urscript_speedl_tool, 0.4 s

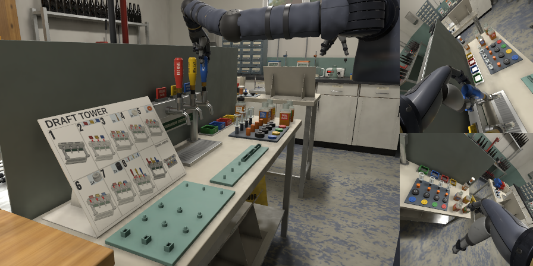R 631 7 1472, 0 100 0, -65 0 76, 96, tips 15 -12 123, 21 106 124, 4 106 125, -13 107 122, -28 104 102. L 16 36 1312, 1 100 -2, -33 -2 -94, 33, tips 17 -20 124, 24 -68 126, 6 -68 125, -10 -42 56, -22 -42 51. Base. Camera 1233, 0 26 97, 100 0 0

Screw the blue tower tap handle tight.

speedl(in_tool([0.000, 0.000, 0.000, 0.00, 0.00, 0.00]), a=5) # right
rq_move(0) # right
set_thumb([0.000, 0.000, 0.000]) # right
set_index([0.000, 0.000, 0.000]) # right
set_middle([0.000, 0.000, 0.000]) # right
set_ring([0.000, 0.000, 0.000]) # right
set_little([0.000, 0.000, 0.000]) # right
speedl(in_tool([0.000, 0.002, 0.000, 0.03, 0.04, -1.78]), a=5) # left
rq_move(155) # left
set_thumb([-0.002, -0.004, 0.000]) # left
set_index([0.000, -0.005, 0.000]) # left
set_middle([0.000, -0.005, 0.000]) # left
set_ring([0.000, 0.003, 0.013]) # left
set_little([0.000, 0.007, 0.011]) # left
set_base([0.000, 0.000, 0.000])
